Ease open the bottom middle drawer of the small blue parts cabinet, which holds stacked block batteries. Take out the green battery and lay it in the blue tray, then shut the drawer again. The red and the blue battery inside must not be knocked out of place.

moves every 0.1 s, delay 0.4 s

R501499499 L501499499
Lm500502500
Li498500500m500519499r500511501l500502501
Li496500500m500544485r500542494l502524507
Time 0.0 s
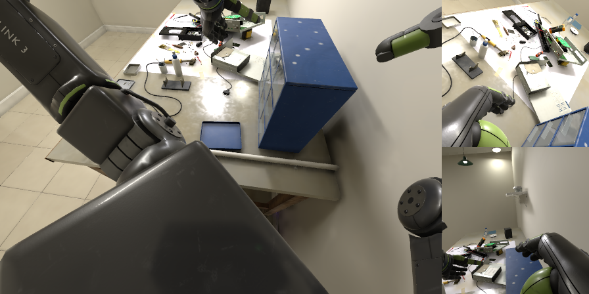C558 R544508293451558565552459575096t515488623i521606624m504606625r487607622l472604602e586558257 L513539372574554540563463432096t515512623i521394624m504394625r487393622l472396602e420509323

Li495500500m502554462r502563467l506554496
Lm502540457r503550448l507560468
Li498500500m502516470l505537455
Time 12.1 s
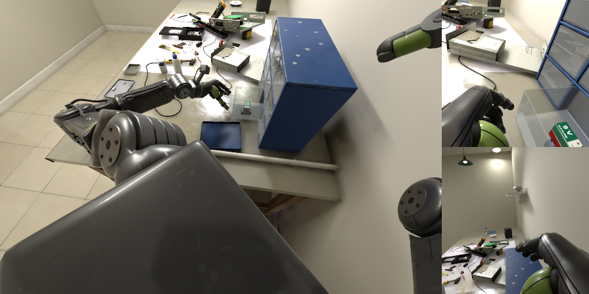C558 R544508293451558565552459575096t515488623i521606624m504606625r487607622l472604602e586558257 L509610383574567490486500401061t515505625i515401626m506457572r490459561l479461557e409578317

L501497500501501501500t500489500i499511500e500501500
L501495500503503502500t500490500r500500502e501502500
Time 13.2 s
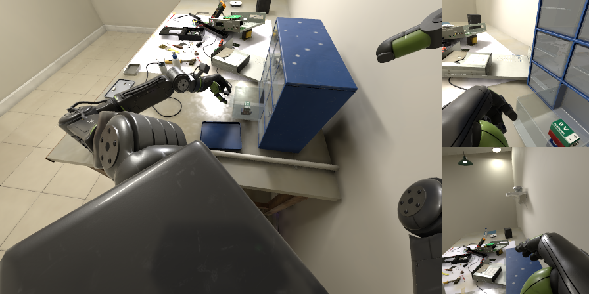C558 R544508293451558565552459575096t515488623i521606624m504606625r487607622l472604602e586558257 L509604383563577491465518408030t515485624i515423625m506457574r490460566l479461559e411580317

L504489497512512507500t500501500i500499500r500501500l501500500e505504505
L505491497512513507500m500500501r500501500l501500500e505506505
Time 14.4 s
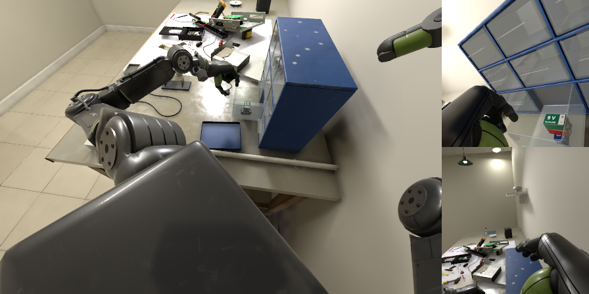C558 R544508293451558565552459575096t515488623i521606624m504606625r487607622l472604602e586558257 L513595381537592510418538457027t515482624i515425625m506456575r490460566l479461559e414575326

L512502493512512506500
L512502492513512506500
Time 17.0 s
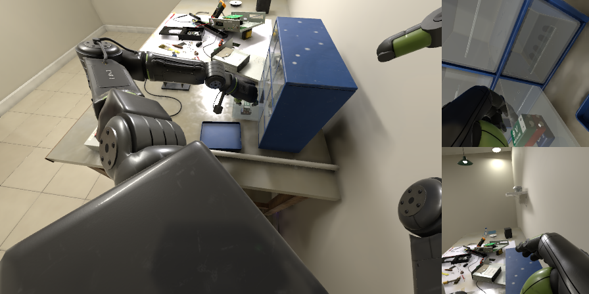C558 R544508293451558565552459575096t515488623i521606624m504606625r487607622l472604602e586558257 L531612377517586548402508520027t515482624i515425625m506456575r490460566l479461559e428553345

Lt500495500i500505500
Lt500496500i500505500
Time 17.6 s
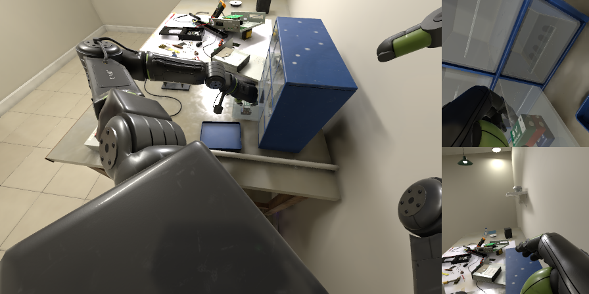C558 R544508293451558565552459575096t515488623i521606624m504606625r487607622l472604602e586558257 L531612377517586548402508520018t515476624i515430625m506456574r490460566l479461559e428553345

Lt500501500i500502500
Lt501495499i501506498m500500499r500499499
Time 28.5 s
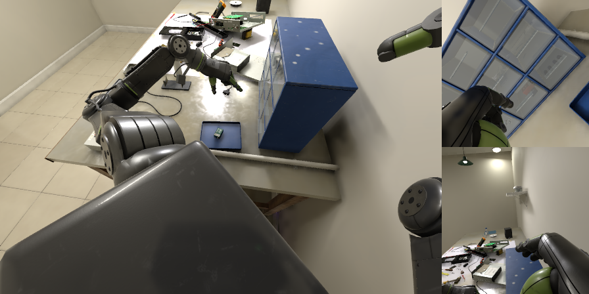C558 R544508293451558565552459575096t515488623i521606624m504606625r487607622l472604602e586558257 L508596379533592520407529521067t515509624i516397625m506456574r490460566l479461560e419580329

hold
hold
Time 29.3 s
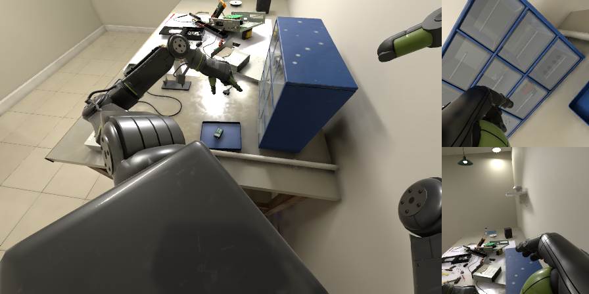C558 R544508293451558565552459575096t515488623i521606624m504606625r487607622l472604602e586558257 L508596379533592520407529521067t515509624i516397625m506456574r490460566l479461560e419580329

done
